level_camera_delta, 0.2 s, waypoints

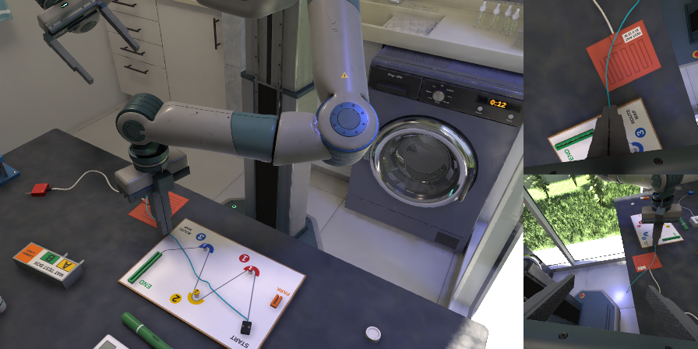R -354 397 926, 66 66 -34, -65 28 -71, 128. L -199 618 600, 0 100 0, 73 0 68, 0. Base. Camera 651, 0 62 78, 100 -1 0

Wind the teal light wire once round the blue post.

R500500500500500500500 L500500500500500500499
